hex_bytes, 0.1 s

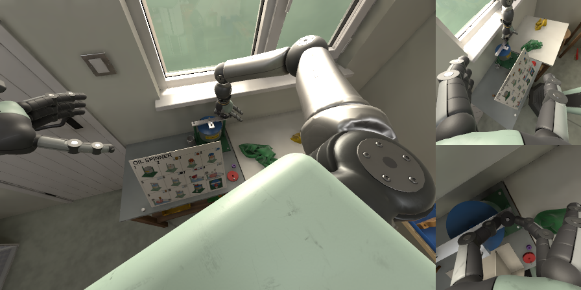R 42 625 617, 8 96 26, 99 -4 -16, 20, tips 0 -21 144, 23 97 134, 0 17 146, -23 97 134. L -291 253 220, 53 59 61, 65 18 -74, 126, tips 0 76 145, 23 -74 147, 0 -74 147, -23 -74 147. Base. Camera 838, 0 84 55, 100 0 0

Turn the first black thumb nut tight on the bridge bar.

7FE7EE7FF747832A59F608008008008007E88148008008008007E4812800800800800800800000800800800800800800800800800800800800800800800
